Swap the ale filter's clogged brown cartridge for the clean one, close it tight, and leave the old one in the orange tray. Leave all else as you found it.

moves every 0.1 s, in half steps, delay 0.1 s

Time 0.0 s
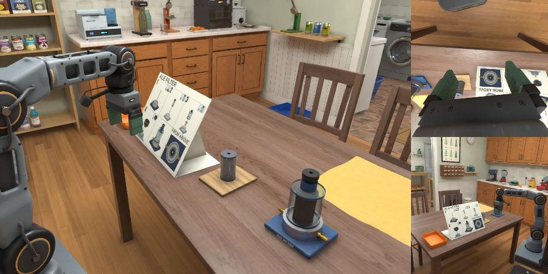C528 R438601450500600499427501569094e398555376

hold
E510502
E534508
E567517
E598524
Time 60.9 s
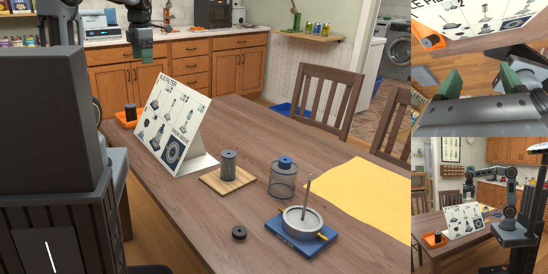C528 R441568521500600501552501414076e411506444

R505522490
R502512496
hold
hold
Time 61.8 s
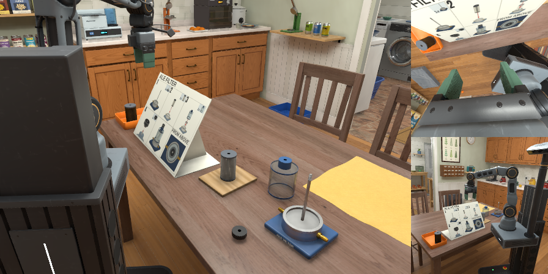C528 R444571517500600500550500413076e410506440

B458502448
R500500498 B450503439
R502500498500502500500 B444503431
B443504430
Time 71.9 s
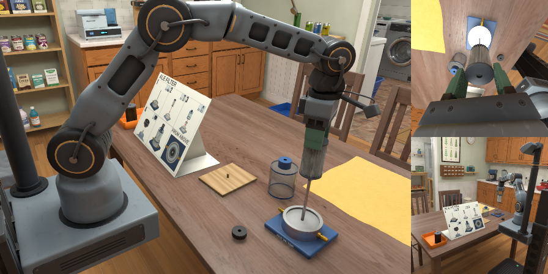C528 R560590404500600500447500415053e478522397

R499510502
hold
hold
R500524500
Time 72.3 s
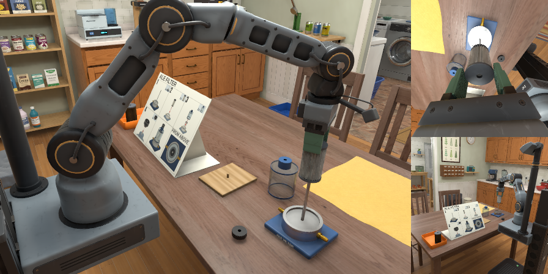C528 R560592405500600500447500415053e478522398

R501550498
R501570498
R500578500
R500586500
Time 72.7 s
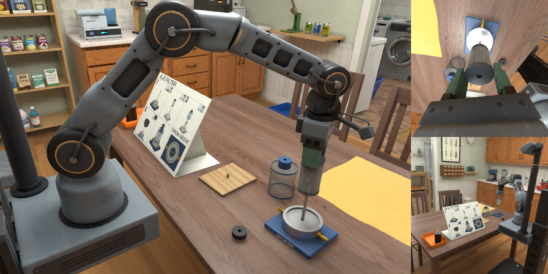C528 R560604404500600500447500415053e480524398

R500584500
R500574500
R500562500
R500542500
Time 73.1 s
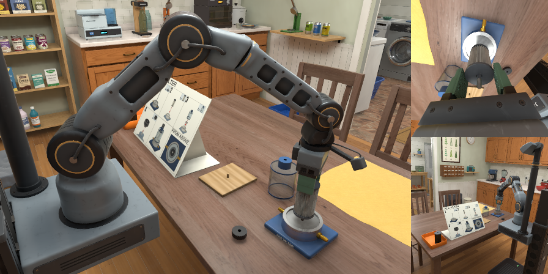C528 R560622404500600500447500415053e486530398

R500526500
R500512500
R499504502500502500500
hold
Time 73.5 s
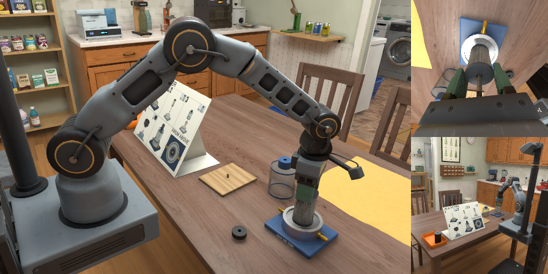C528 R560626404500600500447500415053e488532398

hold
R500504500500500500515
hold
hold
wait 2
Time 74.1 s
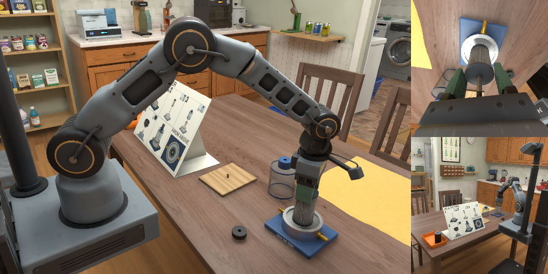C528 R560627404500600500447500415061e488532398

hold
R500496500
R500480500
R499458502
